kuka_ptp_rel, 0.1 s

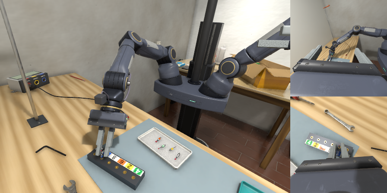R joints 2 72 30 48 126 -34 4, 775 -41 47, 58 28 -77, 45 -89 1, 14. L joints 69 20 49 84 52 89 58, 456 280 389, 27 -96 -7, -92 -23 -32, 110. Torso joints 462. Camera 994 224 405, -77 -46 -45, -54 84 7

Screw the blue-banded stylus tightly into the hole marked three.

R: PTP_REL {A1 1.30, A2 2.64, A3 5.76, A4 -4.86, A5 2.31, A6 -5.10, A7 -12.66}
